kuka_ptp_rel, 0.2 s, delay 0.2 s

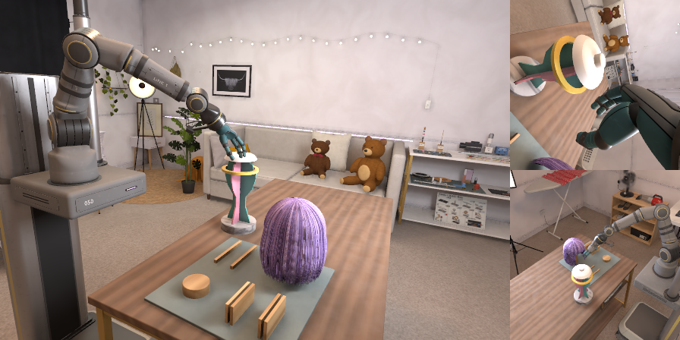R joints 22 26 56 106 -3 18 -69, 491 266 316, 46 -5 -89, 8 100 -1, 44, tips 13 16 105, 18 72 105, 3 72 106. Torso joints 584. Base. Camera 957 -585 522, -41 88 -25, 90 43 5

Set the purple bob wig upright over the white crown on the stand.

PTP_REL {A1 -9.06, A2 1.60, A3 -12.27, A4 2.85, A5 0.75, A6 -13.54, A7 -2.53}
